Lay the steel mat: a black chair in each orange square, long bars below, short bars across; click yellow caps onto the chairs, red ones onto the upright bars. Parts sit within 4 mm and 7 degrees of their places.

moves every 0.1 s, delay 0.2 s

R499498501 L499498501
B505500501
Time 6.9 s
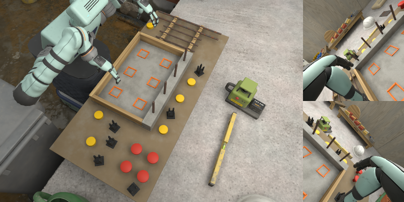C561 R459686384500600500587500450081t513490603i518589604m503590605e385677357 L498692471500600500413500550080t513510603i518411604m503410605e498676549

B516500502
B529500504
B538500506
B540500506
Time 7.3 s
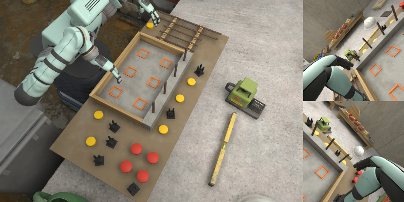C561 R465685382500600500587500451081t513490603i518589604m503590605e392677354 L503692470500600500413500549080t513510603i518411604m503410605e504677547

B535500505
R494495503 B524500504
hold
L494496503
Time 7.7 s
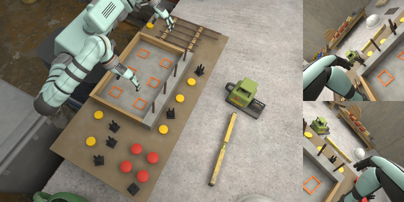C561 R482687375499600500588501452081t513490603i518589604m503590605e407677347 L518693463499600500412499548080t513510603i518411604m503410605e516676542

hold
hold
hold
hold
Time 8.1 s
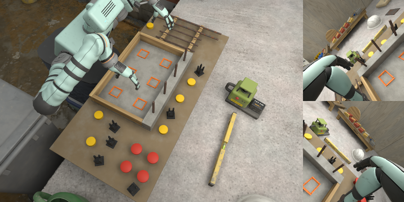C561 R480686376500600500588500453081t513490603i518589604m503590605e407677347 L516692464500600500412500547080t513510603i518411604m503410605e516676542

hold
hold
hold
hold
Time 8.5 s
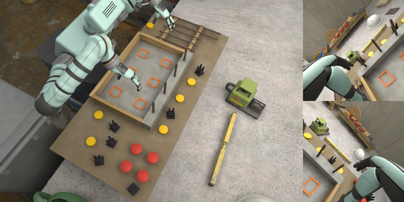C561 R481686376500600500588500452081t513490603i518589604m503590605e407677347 L517692464500600500412500547080t513510603i518411604m503410605e516676542

hold
L501499501501501501500
L505499504502504502500
L512500507504507504500e499504508
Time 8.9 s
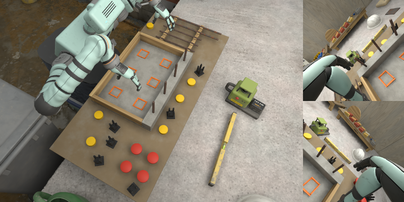C561 R481686375500600500588500452081t513490603i518589604m503590605e407677347 L518693464499600501412499548080t513510603i518411604m503410605e516677542

L519500510504511506500e497505512
L525500514504514507500e497507514
L531501517502517507500e497509515
L536500520500518505500e495509517
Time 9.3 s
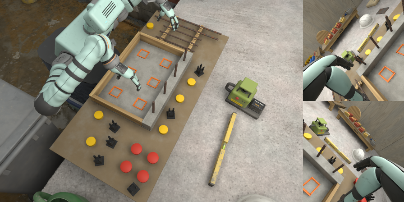C561 R481686375500600500588500453081t513490603i518589604m503590605e407677347 L526693468491599508422488561080t513510603i518411604m503410605e515679547

L540500524497518502500e494509517
L541500527495517498500e494510517
L540501529495515495500e493508516
L537502529495513494500e494507513
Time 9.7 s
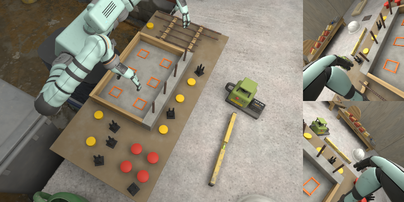C561 R481686375500600500588500452081t513490603i518589604m503590605e407677347 L543694478489599506441488580080t513510603i518411604m503410605e512683555

L531502526495510493500e495506510
L523501521497507493500e496506508
L513499513498504495500e499503503
L505498505
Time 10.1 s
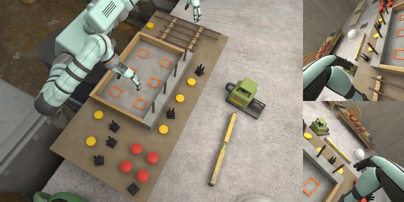C561 R481686376500600500588500452081t513490603i518589604m503590605e407677347 L558696489498600501454499589080t513510603i518411604m503410605e509685561

hold
hold
hold
hold
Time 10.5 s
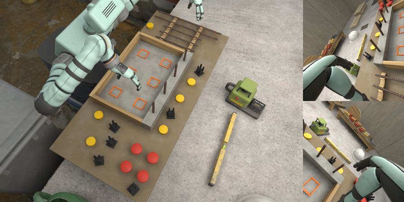C561 R481686376500600500588500452081t513490603i518589604m503590605e407677347 L560695491500600500455500589080t513510603i518411604m503410605e508686561

L498498500
L497497500
hold
hold
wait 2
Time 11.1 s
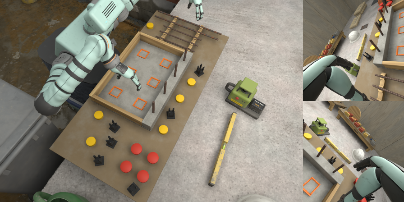C561 R481686376500600500588500453081t513490603i518589604m503590605e407677347 L559695491500600500455500589080t513510603i518411604m503410605e508686561

R499500502501499500500
R499502504503498500500
R500503507506498501500
R500505510508497501500e501504498
R500507513511495501500e499504498
R499507516514495502500e499504498
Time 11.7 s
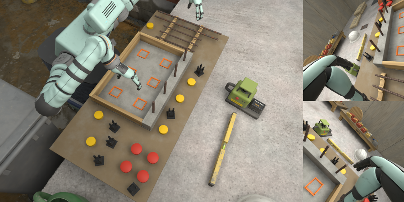C561 R481688378499600506589504455081t513490603i518589604m503590605e407678346 L559695491500600500455500589080t513510603i518411604m503410605e508686561

R499507519517495502500e500506497
R499506523520494502500e501509496
R498503527524495502500e499509496
R497500529528496502500e498510496
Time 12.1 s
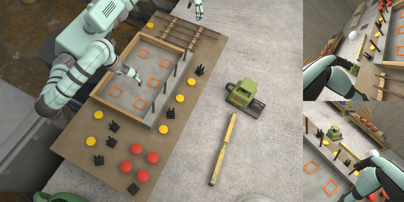C561 R481691387494596528592516465081t513490603i518589604m503590605e407680345 L559695491500600500455500589080t513510603i518411604m503410605e508685561

R496494531531497503500e497509496
R495488531535499504500e498510496
R496480529538501506500e497510496
R498473525542503507500e497511496
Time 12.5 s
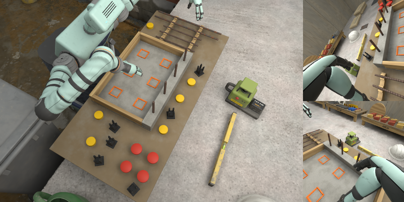C561 R480690401488575566593532480081t513490603i518589604m503590605e405684343 L559695491500600500455500589080t513510603i518411604m503410605e508685561

R501465519545506509500e495511496
R504459510548508512500e496512496
R509455499550510515500e496512496
R515454485552513518500e493512496
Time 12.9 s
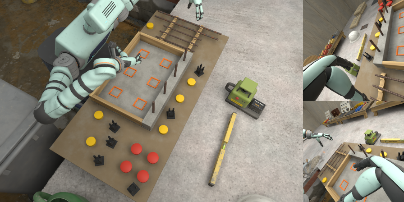C561 R480676412488519597587550501081t513490603i518589604m503590605e402688341 L559695491500600500455500589080t513510603i518411604m503410605e508686561

R521458471553514521500e493510497
R526466458554515524500
R530476446554517527500
R532486439553518527500
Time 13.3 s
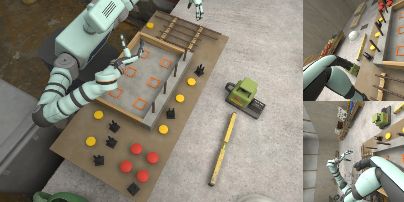C561 R489655403512444582573561531081t513490603i518589604m503590605e399692340 L559695491500600500455500589080t513510603i518411604m503410605e508686561

R531493438549520526500e498502500
R528499442543523525500e499496501
R522506448537524526500e503493502
R515516455533523528500e502492502
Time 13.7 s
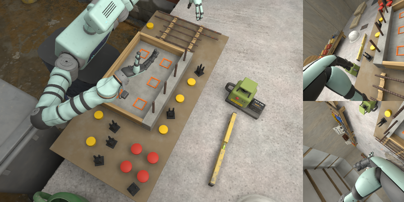C561 R505649375557419515562554557081t513490603i518589604m503590605e396693340 L559695491500600500455500589080t513510603i518411604m503410605e508686561

R507527461532521531500e502490503
R496535460537520532500
R483541456546521532500
R469542454554524529500
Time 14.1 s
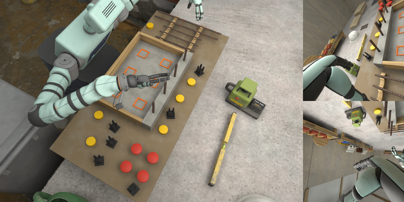C561 R511660353580458458559549564081t513490603i518589604m503590605e395689341 L559695491500600500455500589080t513510603i518411604m503410605e508686561

R460539459556527524500
R456534467554528519500
R456528477549527516500
R457522486544525515500
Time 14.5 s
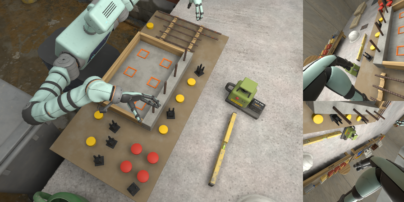C561 R497681333560538429570519569081t513490603i518589604m503590605e389688342 L559695491500600500455500589080t513510603i518411604m503410605e508686561

R459516492540523513500
R463511496535521511500
R467507498530518510500
R471504500525516509500
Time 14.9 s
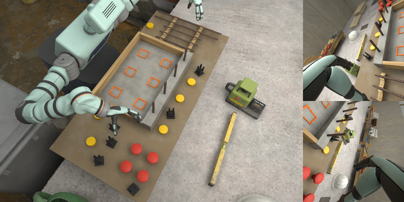C561 R477693328524587456590497544081t513490603i518589604m503590605e383689343 L559695491500600500455500589080t513510603i518411604m503410605e508686561

R475502501521513508500
R479500501517511507500
R483499501513509505500
R488499501510506504500
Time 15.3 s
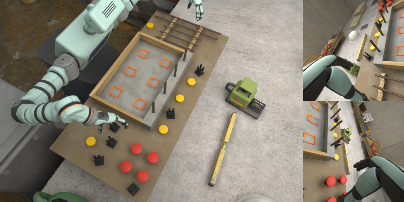C561 R465695329506599487598497521081t513490603i518589604m503590605e379689344 L559695491500600500455500589080t513510603i518411604m503410605e508686561

R492499501506503502500
R496499501502501501500
R499498501
hold
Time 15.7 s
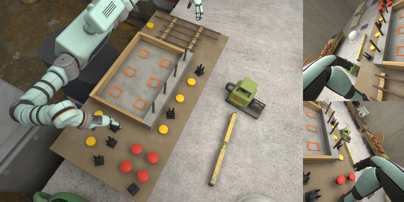C561 R460696330500600500599500513081t513490603i518589604m503590605e378689344 L559695491500600500455500589080t513510603i518411604m503410605e508686561

hold
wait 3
R498497501
hold
hold
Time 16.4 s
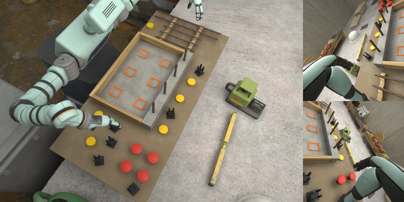C561 R460695330500600500599500513081t513490603i518589604m503590605e378689344 L559695491500600500455500589080t513510603i518411604m503410605e508686561

R499499501
R498501499t500506501i500494501m500494500
R496505497t500511501i500489501m500488500
R493511494t500511501i500488501m500488500
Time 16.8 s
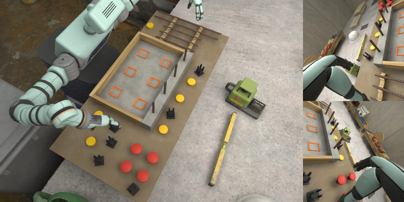C561 R460696330500600500599500513081t513491604i518588605m503589605e378689345 L559695491500600500455500589080t513510603i518411604m503410605e508686561

R490517490t500512500i500489500m500488500
R486525486500500501500t500507501i500496501m500498500
R484532484500500502500t501529497i500482499m500491499
R483537482500499503500t500502500i500498500m500497500
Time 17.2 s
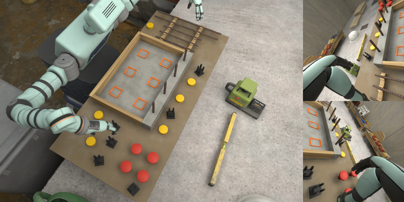C561 R456704325499600500599501513058t513504605i518574606m504575605e372691346 L559695491500600500455500589080t513510603i518411604m503410605e508686561

R483539480499499504500t501522496i500487498m500491499
R484538481499499505500t499489500i500507499m500501500
R485534483499499505500i500505500
R488528487
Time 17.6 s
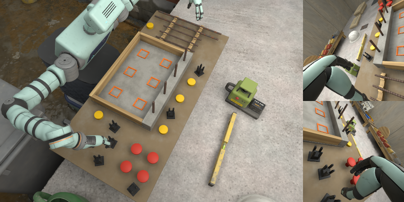C561 R448722316493600499599507515034t513520604i518564605m504569605e368692348 L559695491500600500455500589080t513510603i518411604m503410605e508686561

R491522490499500502500t500493500 L499498501
R494514494
R497508498
hold
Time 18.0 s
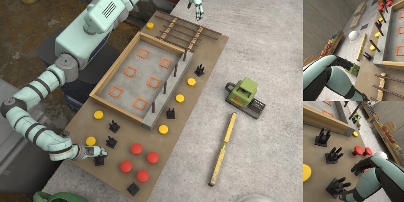C561 R444733311490599499598510515052t512507604i518572606m503572605e367692348 L559695491500600500455500589080t513510603i518411604m503410605e508686561

hold
hold
hold
R500503500t500504500i500498500m500497501
R500508500500499500500t500506500i500496500m500495501
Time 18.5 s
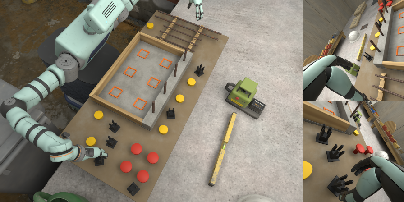C561 R444734311490599498598510515053t512507604i518572606m503572605e367692348 L559695491500600500455500589080t513510603i518411604m503410605e508686561

R500514500m500495500
R500519501t500505500i500496500m500495500
R499521501t500504500i500495500m500495500
R499520501t500504500i500495500m500495500
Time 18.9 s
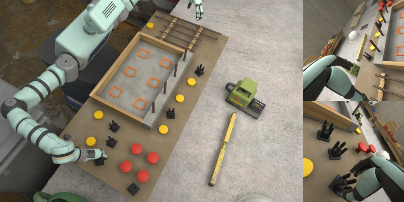C561 R444740311489599498598511516043t513512604i518568606m504567605e367692348 L559695491500600500455500589080t513510603i518411604m503410605e508686561

R499514501t500504500i500495500m500495500
R500508501t500504500i500494500m500494500
R500503501t500504500i500494500m500495500
Rt500504500i500494500m500495500
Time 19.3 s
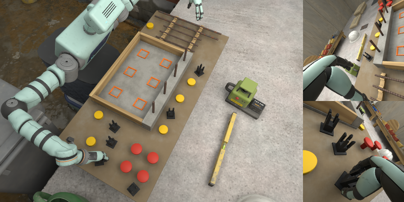C561 R444748311490599498598511516032t513517604i518562606m504561605e367693348 L559695491500600500455500589080t513510603i518411604m503410605e508686561

Rt500504500i500494500m500494500
Rt500504500i500493500m500494500
R499494501t500501499i500498499m500499499
R499489501t501509498i500495498m500499499
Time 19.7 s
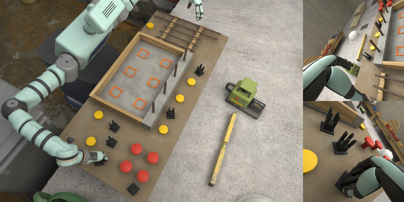C561 R444748311490599498598511516025t513519605i518556606m504556606e367693348 L559695491500600500455500589080t513510603i518411604m503410605e508686561

R500482503500499500500t501517496i500491497m500497498e501503498
R502475508500497500500t502521494i499488496m500494498
R504470516500495500500
R506468526500493500500i499486496m500493498
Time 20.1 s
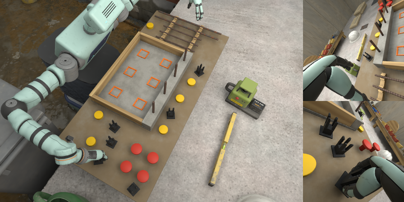C561 R445741312490599498598510518023t513521604i518556605m504556605e367693348 L559695490500600500455500589080t513510603i518411604m503410605e508685561

R509469536500491500500
R511473543500490500500
R512480548501489500500m500493497
R512486551501488500500
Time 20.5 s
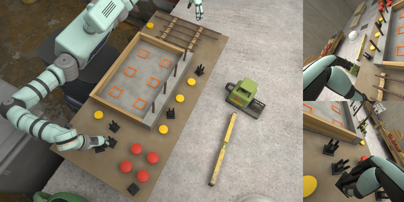C561 R449728327490599496595511530022t513521604i518555606m503556606e366692349 L559695491500600500455500589080t513510603i518411604m503410605e508685561

R512491552501487500500
R512495553501486500500
R512498553501486499500
R512500553501486499500
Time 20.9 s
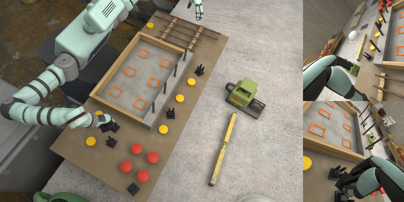C561 R454725349490599494587511548022t513521604i518555606m503555605e368691348 L559695491500600500455500589080t513510603i518411604m503410605e508685561

R511502553501486500500
R511504553501487500500
R512505554501487500500
R511506553501486500500
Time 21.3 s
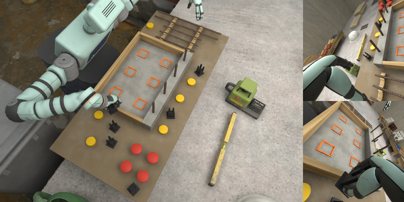C561 R459726372492599492576511565022t513521604i518555606m503555605e376690345 L559695491500600500455500589080t513510603i518411604m503410605e508685561

R511507552502487500500e539495493
R511508553502488500500
R511508553501488499500
R511509552501489499500
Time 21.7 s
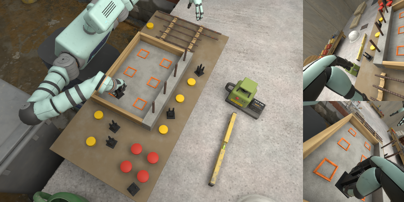C561 R465729395493599491562511578022t513521604i518555606m503555605e393688342 L559695491500600500455500589080t513510603i518411604m503410605e508685561

R511509552501490500500
R510510552501491500500e556495510
R509511548501494499500
R508510543
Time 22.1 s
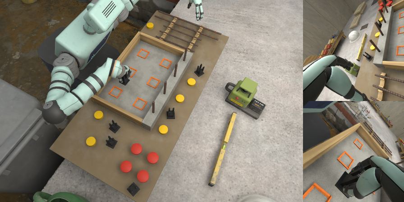C561 R470734417494599490549512587022t513521604i518555606m503555605e417686344 L559695491500600500455500589080t513510603i518411604m503410605e508685561

R507510536
R505509528
R503507517
R501505509
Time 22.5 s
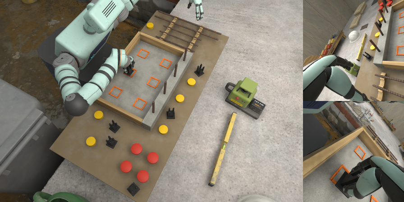C561 R473739433495599490547511588022t513521604i518555606m503555605e434685351 L559695491500600500455500589080t513510603i518411604m503410605e508685561

R499503504
hold
hold
Rt501519495
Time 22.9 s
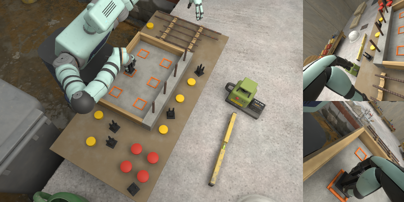C561 R474741436495599491547511588022t513521604i518555606m503555605e436686352 L559695491500600500455500589080t513510603i518411604m503410605e508685561

hold
hold
hold
R499499499
hold
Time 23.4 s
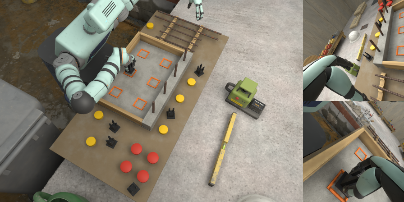C561 R474741436495599491547510588022t512521605i518555606m503555605e436686352 L559695491500600500455500589080t513510603i518411604m503410605e508685561

hold
hold
R498501500502500500500
R498505499503500500500
R499506499
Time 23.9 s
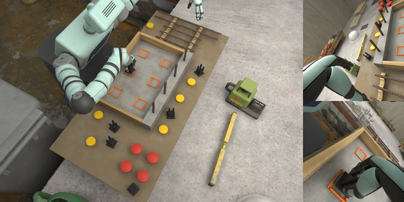C561 R474741435495599491547510588022t512521605i518555606m503555605e436686352 L559695491500600500455500589080t513510603i518411604m503410605e508685561

R499505500
R498504500
R498503500
R499502500
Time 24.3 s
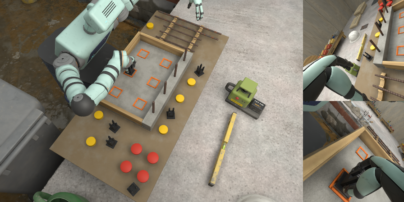C561 R474744435495600493547508588022t512521605i518555606m503555605e436689351 L559695491500600500455500589080t513510603i518411604m503410605e508685561

hold
hold
R499498500t501515496i500490497m501495499
Rt500505499i500497499m500498500
R499498499t500499500i500501500m500501500
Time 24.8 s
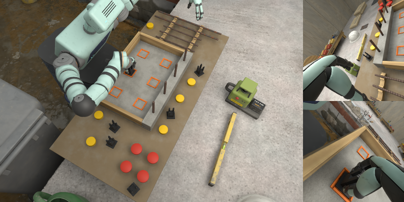C561 R474745435495600493547508588022t512521605i518555606m503555605e436689351 L559695491500600500455500589080t513510603i518411604m503410605e508685561

R499497499t500499500i500501500
R498493500t500498500i500502500m500502499
R498489501t500498500i500502500m500502500
R499482500t500495500i500507500m500506500
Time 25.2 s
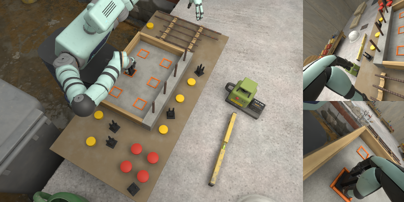C561 R474744435495600493547508588026t512518605i518557606m503557605e436688351 L559695491500600500455500589080t513510603i518411604m503410605e508685561

R499474499t500491500i500511500m500511500
R499469496t501489500i500514500m500513500
R499467491
R499471482
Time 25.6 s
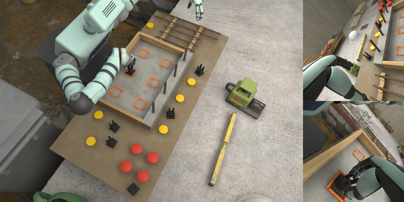C561 R474735435495600493547508588040t512513605i518565606m503564605e433684351 L559695491500600500455500589080t513510603i518411604m503410605e508685561

R498478472t500498500
R496487460500502500500
R493494452500503500500
R490499448499503500500e455510486
